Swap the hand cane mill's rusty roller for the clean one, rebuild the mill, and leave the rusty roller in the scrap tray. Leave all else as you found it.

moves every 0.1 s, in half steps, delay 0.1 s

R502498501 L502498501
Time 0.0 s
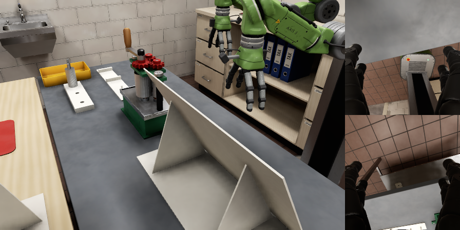C532 R551593537500600500523500403126t518426647i518574647m482574647r482426647e623558549 L554594425500600500477500597126t518574647i518426647m482426647r482574647e624558444

R502494501 L502494501
R502484501e498486499 L502484501e498486499
R502470501e498472499 L502468501e498472499
R502456501e498458499 L504454501e498458499
R504446501e496450499 L504446501e498450499
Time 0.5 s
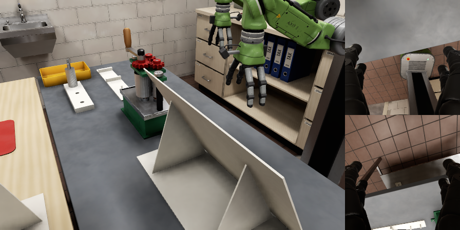C532 R551589537500600500523500403126t518426647i518574647m482574647r482426647e623555549 L553589425500600500477500597126t518574647i518426647m482426647r482574647e623554444

R504446501e498450499 L504446499e498450499
R502450501e498452499 L503450499e496452499
R503456499e496456499 L502456501e498456499
R502454501e496456499 L502456501e498456499
R502454501e498456499 L502454501e498456499
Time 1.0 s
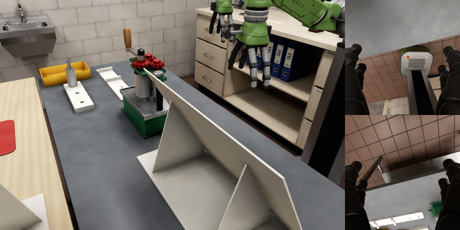C532 R551575537500600500523500403126t518426647i518574647m482574647r482426647e623540549 L554575425500600500477500597126t518574647i518426647m482426647r482574647e623539444

R502454501e498456499 L502454501e498456499
R504456501e498458499 L504456501e498458499
R502458501e498460499 L504458501e498460499
R502462501e496464499 L502462501e498464499
R502474501e498472499 L502472501e498472499
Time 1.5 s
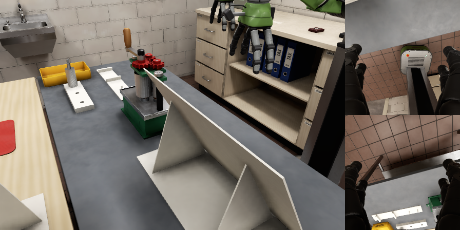C532 R551564537500600500523500403126t518426647i518574647m482574647r482426647e623531549 L554565425500600500477500597126t518574647i518426647m482426647r482574647e623530444

R502488501e500486500 Le499486497
Re498498499
hold
Re498500499 Le499498497
hold
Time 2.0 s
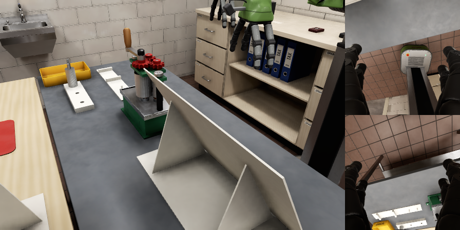C532 R551562537500600500523500403126t518426647i518574647m482574647r482426647e623527549 L553562425500600500477500597126t518574647i518426647m482426647r482574647e624526444

hold
hold
hold
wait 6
R508496475500502500500t500503500i500498500m500498500r500502500 L523506488500494500500
R512496447500504500500t500508500i500492500m500492500r500508500 L544514472500490500500
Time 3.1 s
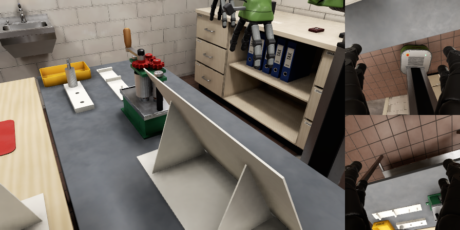C532 R551562537500600500523500403126t518426647i518574647m482574647r482426647e623527549 L554562425500600500476500597126t518574647i518426647m482426647r482574647e624526444

R517492419499508502500t500512500i500488500m500488500r500512500 L568522458500484500500
R522490402499514502500t500511500i500489500m500489500r500511500 L581526450500480500500
R525488395500522500500t500508500i500490500m500490500r500511500 L586530445500478500500
R527486395500526500500t500506500i500489500m500489500r500511500 L586530445500478500500
R524486396498528499500t500504500i500489500m500489500r500511500 L584530447501478498500
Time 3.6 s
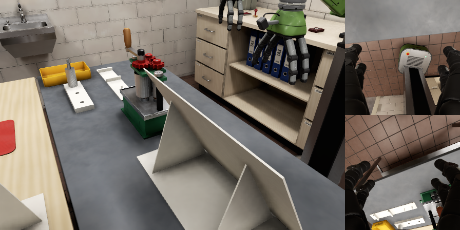C532 R557560510500600501508501400099t518442647i518557647m482557647r482444647e622525540 L575570411499600500459499591126t518574647i518426647m482426647r482574647e641535442

R522488402498528499500t500505500i500489500m500489500r500511500 L579528449501480498500
R518490422498524499500t500507499i500489497m500489497r500511496 L566524458499484497500
R513492443498518499500t500508500i500489493m500489493r500511493 L549518469499488497500
R509496471t500508500i500488488m500488488r500512487 L528508486
R504498493497502501500t500509497i500488486m500488486r500512487
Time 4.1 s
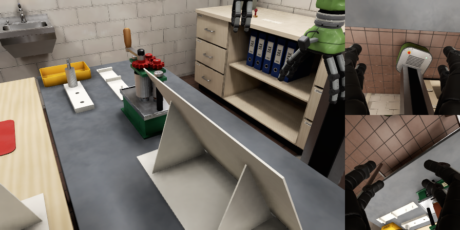C532 R560558492500600501489501401073t518451647i518540643m482540643r482460642e620523533 L589576401500600500448499585126t518574647i518426647m482426647r482574647e650539442

R501498503t500509493i500489490m500489490r500511490
Rt500509491i500497495m500497495r500503496
Rt500510488i500498499m500498499r500502499
Rt500511490i500498500m500498500r500502500
Rt500508494i500499499m500499499r500501499 L503498503500498500500
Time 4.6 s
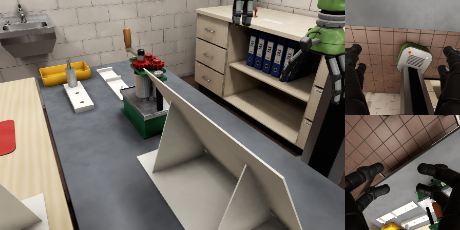C532 R560558491500600500489500401047t518466635i518530631m482530631r482471631e620523532 L590576401500600500448500585126t518574647i518426647m482426647r482574647e650539442

R503498503t500505503i500488496m500488496r500512496
Rt500494504i500499500m500499500r500501500 L503498503
Rt500499499
Rt500501496
hold
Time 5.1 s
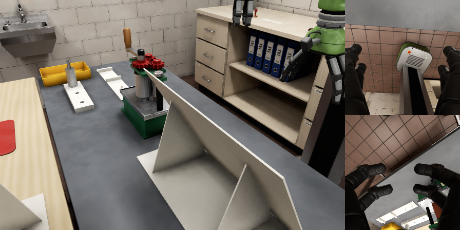C532 R561558491500600500489500401041t518469633i518526630m482526630r482475630e620523532 L590576402500600500447500585126t518574647i518426647m482426647r482574647e650539442

Rt500502498 B501498502
Rt500501499 B506494507
B513487516
Rt500501500 B520480525
B526473533
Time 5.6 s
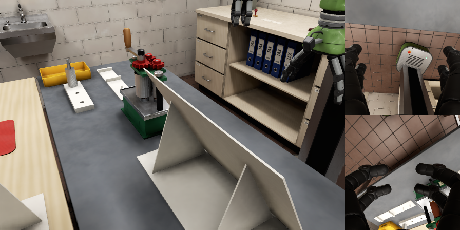C532 R558557490499600500492500400038t518472630i518527631m482527631r482473631e616523533 L590575401500600500444500583126t518574647i518426647m482426647r482574647e648539443

B533467539
B538462546
B542458551
B546455556
B549453559
